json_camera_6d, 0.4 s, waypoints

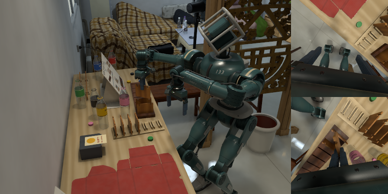R -17 -58 1719, 2 90 43, -47 39 -80, 5. L 167 61 1466, 4 88 48, -61 -36 71, 110. Base. Camera 971, -4 -88 -48
{"right": {"position": [-0.017, -0.058, 1.719], "rotation": [0.884, 0.181, -0.431, -0.467, 0.386, -0.796], "gripper": 0.005}, "left": {"position": [0.167, 0.061, 1.466], "rotation": [-0.794, 0.321, -0.516, -0.607, -0.361, 0.708], "gripper": 0.110}, "base": [0.000, 0.000, 0.000]}

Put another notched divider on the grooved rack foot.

{"right": {"position": [-0.024, -0.081, 1.819], "rotation": [0.999, -0.017, -0.043, -0.030, 0.473, -0.880], "gripper": 0.000}, "left": {"position": [0.166, 0.060, 1.466], "rotation": [-0.794, 0.321, -0.516, -0.607, -0.361, 0.709], "gripper": 0.110}, "base": [0.000, 0.000, 0.000]}
